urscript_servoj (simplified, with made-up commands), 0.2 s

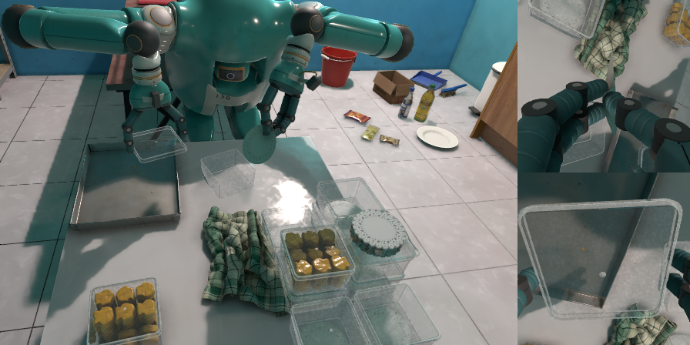R joints 94 98 -44 129 -80 89 135, 435 -288 130, 10 2 -100, -24 97 0, 108, tips 0 -64 146, 12 61 147, -12 61 147. L joints 124 51 -62 106 -102 75 13, 561 -51 207, 39 -42 -82, 19 -83 52, 0, tips 0 8 147, 12 -4 148, -12 -4 148. Torso joints 257. Camera 1214 -335 642, -73 30 -62, 32 94 7
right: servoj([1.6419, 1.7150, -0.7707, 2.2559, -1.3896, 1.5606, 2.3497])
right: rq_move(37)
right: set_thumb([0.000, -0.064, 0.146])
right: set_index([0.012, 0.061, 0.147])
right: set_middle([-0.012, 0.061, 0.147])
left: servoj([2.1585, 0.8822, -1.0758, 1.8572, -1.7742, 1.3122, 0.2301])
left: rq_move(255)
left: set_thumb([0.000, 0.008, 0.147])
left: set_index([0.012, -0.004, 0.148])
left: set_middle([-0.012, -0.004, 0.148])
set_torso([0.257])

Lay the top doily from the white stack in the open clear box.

right: servoj([1.6380, 1.7136, -0.7735, 2.2559, -1.3937, 1.5569, 2.3496])
right: rq_move(68)
right: set_thumb([0.000, -0.044, 0.148])
right: set_index([0.012, 0.047, 0.149])
right: set_middle([-0.012, 0.047, 0.149])
left: servoj([2.2007, 0.8076, -1.1364, 1.9464, -1.8030, 1.3701, 0.3704])
left: set_thumb([0.000, 0.003, 0.145])
left: set_index([0.012, -0.001, 0.147])
left: set_middle([-0.012, 0.001, 0.146])
set_torso([0.258])
